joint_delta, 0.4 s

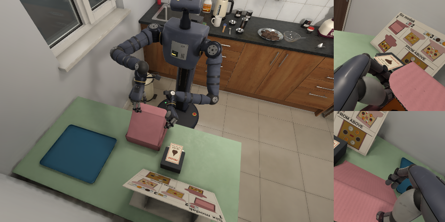R joints 85 21 -73 92 53 -83 66, 612 -9 231, 2 11 -99, 100 6 3, 56, tips 15 11 125, 24 82 125, 6 82 125, -10 40 66, -21 40 59. L joints 29 22 -54 107 -38 -89 143, 607 142 113, 90 -18 -40, -25 -96 -14, 0, tips 16 -37 124, 23 -53 126, 6 -50 124, -10 -43 56, -22 -42 51. Torso joints 722. Base. Camera 1063 365 970, -53 -25 -81, -45 89 2

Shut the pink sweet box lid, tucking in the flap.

R498424461440501486449501t501500500m500501500r500500500l500499500 L500501500499502503500500t499492497i499507497m500502499r500500500l500500500 B500500500
